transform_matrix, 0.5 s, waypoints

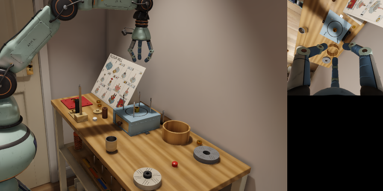R 570 -81 362, 0 0 -100, 100 2 0, 46, tips 0 -31 146, 27 15 146, -27 15 146. Base. Camera -115 -1084 641, 54 76 -36, 82 -56 5
matrix: -0.017 1.000 0.003 0.570 1.000 0.017 -0.003 -0.081 -0.003 0.003 -1.000 0.362; gripper: 0.046; thumb: 0.000 -0.031 0.146; index: 0.027 0.015 0.146; middle: -0.027 0.015 0.146
base: 0.000 0.000 0.000

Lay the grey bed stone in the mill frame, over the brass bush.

matrix: -0.017 1.000 0.002 0.572 1.000 0.017 -0.001 -0.083 -0.001 0.002 -1.000 0.361; thumb: 0.000 -0.032 0.146
base: 0.036 -0.059 0.000
